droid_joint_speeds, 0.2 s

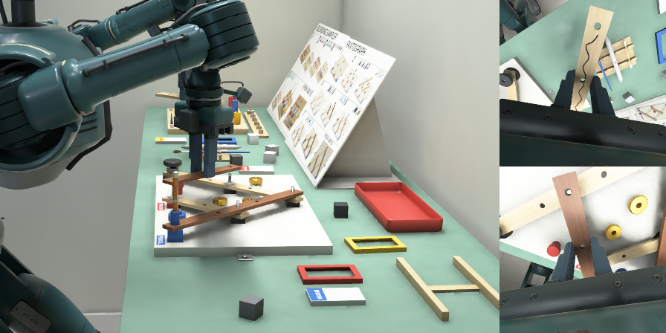R joints 111 1 -101 102 -71 76 56, 327 77 55, 0 0 -100, 64 -76 0, 24. L joints 147 91 -121 120 103 -113 -8, 310 412 140, 0 0 -100, 64 77 0, 25. Torso joints 243. Base. Camera 260 -1401 442, 10 96 -25, 100 -10 2

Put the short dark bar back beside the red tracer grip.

[-0.02, -0.01, -0.03, 0.03, -0.03, -0.04, 0.03, 0.83, 0.00, 0.00, 0.00, 0.00, 0.00, 0.00, 0.00, 0.83, 0.000, 0.000, 0.000, 0.00]
